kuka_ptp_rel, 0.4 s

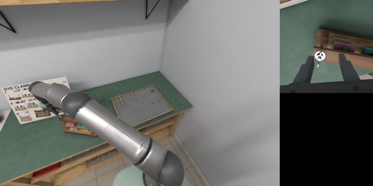R joints -40 60 -3 49 3 71 52, 588 437 939, 0 0 -100, -26 -97 0, 47. Torso joints 537. Base. Camera 7 119 1550, 64 -28 -71, -39 -92 0

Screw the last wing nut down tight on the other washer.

PTP_REL {A1 7.29, A2 -8.04, A3 2.27, A4 15.97, A5 -2.25, A6 -8.03, A7 -17.77}
